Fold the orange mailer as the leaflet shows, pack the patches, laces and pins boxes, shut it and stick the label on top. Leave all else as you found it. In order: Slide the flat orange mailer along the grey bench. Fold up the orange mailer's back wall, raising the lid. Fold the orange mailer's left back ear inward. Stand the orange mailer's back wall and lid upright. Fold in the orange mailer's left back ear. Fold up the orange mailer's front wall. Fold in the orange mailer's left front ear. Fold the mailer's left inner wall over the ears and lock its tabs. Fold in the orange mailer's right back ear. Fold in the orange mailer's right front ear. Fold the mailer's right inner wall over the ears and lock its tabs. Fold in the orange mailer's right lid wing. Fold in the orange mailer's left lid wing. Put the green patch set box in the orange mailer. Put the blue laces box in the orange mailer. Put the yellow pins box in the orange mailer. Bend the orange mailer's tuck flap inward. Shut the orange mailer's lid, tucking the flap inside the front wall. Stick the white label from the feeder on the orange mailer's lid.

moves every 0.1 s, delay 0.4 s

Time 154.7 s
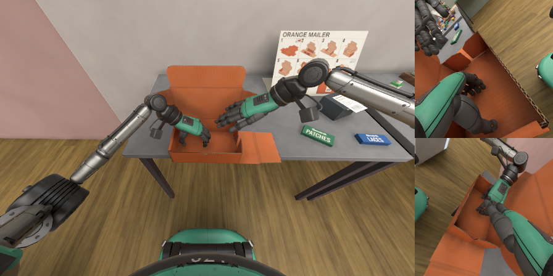C551 R533585329506600507402505518030t555604574i527644597m505654602r483642601l460623585e616543270 L487613335501600501400501502068t515495624i521412625m504413625r487412622l473409609e415581272 E500543

R490497499500515507500
R494498508500510505500
R499498517e496499507
R502499523e494499511
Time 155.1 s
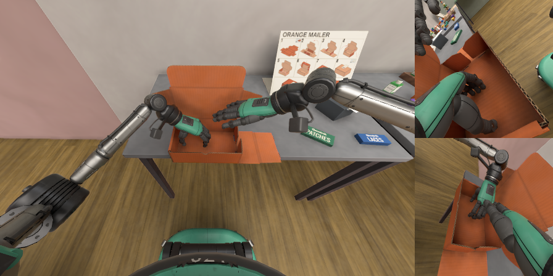C551 R528584326496600506410494542030t555604574i527644597m505654602r483642601l460623585e619543265 L487613335501600501400501502068t515495624i521412625m504413625r487412622l473409609e415581272 E500543

R502499524
R502499522l499499501
R502498517
R502496499
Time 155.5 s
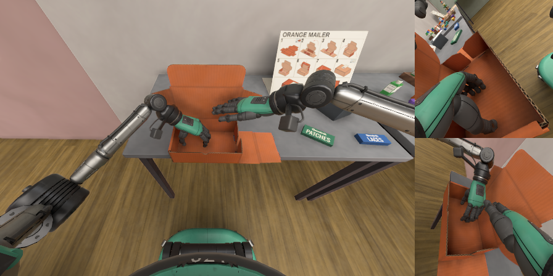C551 R526583329491599507416489553030t555604574i527644597m505654602r483642601l460623585e620543265 L487613335501600501400501502068t515495624i521412625m504413625r487412622l473409609e415581272 E500543

R503496480
R513500469l499501499
R525507469500499501500
R537514471501497502500
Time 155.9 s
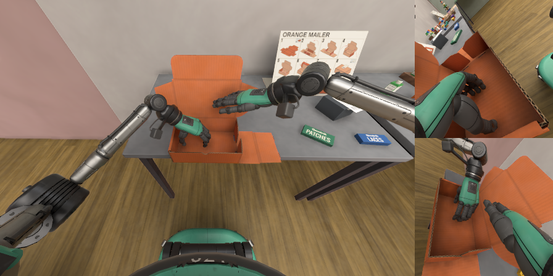C551 R527582336491599506416489552030t555604574i527644597m505654602r483642601l461622586e617543269 L487613335501600501400501502068t515495624i521412625m504413625r487412622l473409609e415581272 E500543

R544518473501497502500
R548520474501497502500
R549520474500497503500
R549520474500497503500
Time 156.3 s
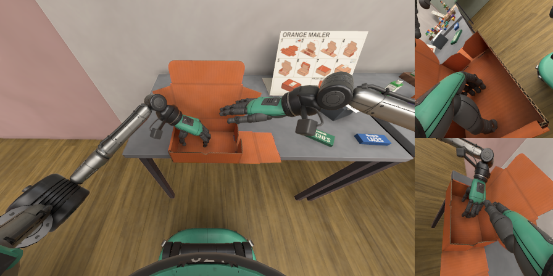C551 R532582326490599507415488552030t555604574i527644597m505654602r483642601l460623585e623540258 L487613335501600501400501502068t515495624i521412625m504413625r487412622l473409609e415581272 E500543

R548521474501497502500
R548521474501497502500e496483462
R548520474501497502500
R548520474501496502500
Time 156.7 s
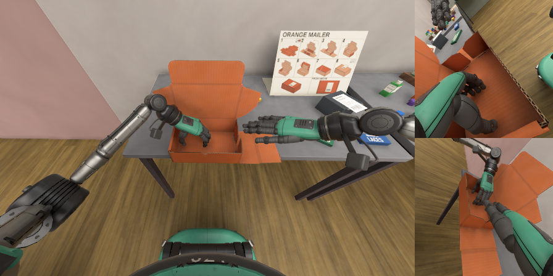C551 R553590313485599509414483548030t555604574i527644597m505654602r483642601l460623585e629530236 L487613335501600501400501502068t515495624i521412625m504413625r487412622l473409609e415581272 E500543

R545519476501496502500
R529512485
R511505495
hold
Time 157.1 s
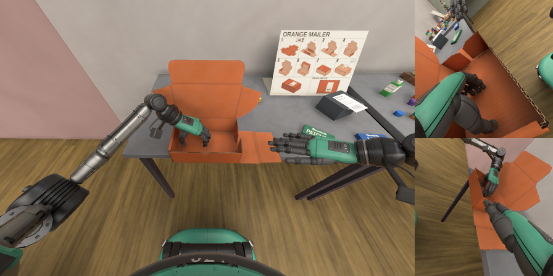C552 R573598302482598511413479544030t555604574i527644597m505654602r483642601l460623585e628522219 L487612335501600501400501502068t515495624i521412625m504413625r487412622l473409609e415581272 E500543

hold
R494507520499493501500
R489513537500485503500
R486517548500482503500
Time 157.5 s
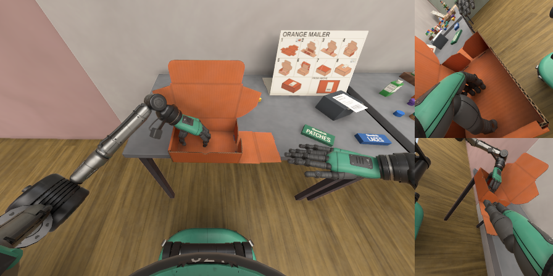C551 R583602296480597512412477541030t555604574i527644597m505654602r483642601l460623585e626520213 L487612335501600501400501502068t515495624i521412625m504413625r487412622l473409609e414581272 E500543

R487516547501482503500
R487516545501482503500
R488517539501483504500
R492519521501488505500
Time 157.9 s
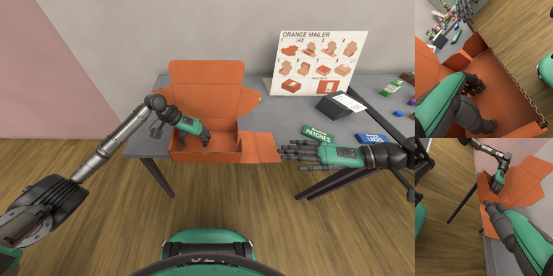C551 R580606305476597508408475529030t555604574i527644597m505654602r483642601l460623585e629525222 L487612335501600501400501502068t514495624i521412625m504413625r487412622l473409609e414581272 E500543

R498521500501494506500
R504524477501499507500
R508526462501503508500
R510527454501505508500
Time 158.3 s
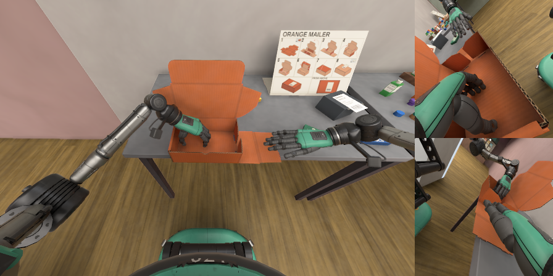C552 R574612322469595502405469506030t555604574i527644597m505654602r483642601l460623585e627538247 L487612335501600501400501502068t515495624i521412625m504413625r487412622l473409609e414581272 E500543

R509525456500505508500
R505517473500503505500
R502507490
hold
